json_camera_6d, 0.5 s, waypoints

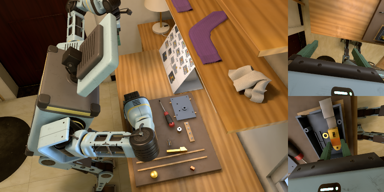R -37 146 1286, 8 62 78, -98 19 -5, 30. L -148 -338 1352, 7 63 78, 13 77 -63, 110. Base. Camera 1152, -7 -63 -78
{"right": {"position": [-0.037, 0.146, 1.286], "rotation": [0.179, 0.760, -0.625, -0.980, 0.191, -0.049], "gripper": 0.030}, "left": {"position": [-0.148, -0.338, 1.352], "rotation": [0.990, -0.143, 0.024, 0.126, 0.767, -0.630], "gripper": 0.110}, "base": [0.000, 0.000, 0.000]}

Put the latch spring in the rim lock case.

{"right": {"position": [0.021, 0.156, 1.234], "rotation": [0.171, 0.757, -0.631, -0.983, 0.179, -0.051], "gripper": 0.030}, "left": {"position": [-0.148, -0.338, 1.352], "rotation": [0.990, -0.143, 0.023, 0.125, 0.767, -0.629], "gripper": 0.110}, "base": [0.000, 0.000, 0.000]}
